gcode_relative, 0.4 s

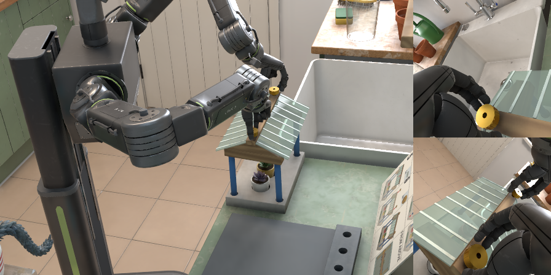R 424 -153 237, 0 0 -100, 16 99 0, 34, tips 13 16 104, 20 62 105, 5 62 105, -8 34 56, -18 33 50. L 493 48 237, 0 0 -100, -88 -47 0, 34, tips 13 -16 104, 20 -62 105, 5 -63 105, -8 -34 55, -18 -32 50. Base. Camera 385 -1449 1043, -5 84 -53, 100 0 -8

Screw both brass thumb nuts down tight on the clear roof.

T1 G91 G1 X0.6 Y0.9 Z-0.6 A0.1 B0.0 C-1.5 S27.7
T1 M100 (thumb) 0.8 4.4 0.0
T1 M100 (index) 0.0 -3.2 0.1
T1 M100 (middle) 0.0 -4.6 0.1
T2 G91 G1 X0.6 Y0.9 Z-0.6 A0.0 B0.0 C-1.4 S27.1
T2 M100 (thumb) -0.1 -5.2 0.0
T2 M100 (index) 0.0 4.9 0.0
T2 M100 (middle) 0.0 5.0 0.0
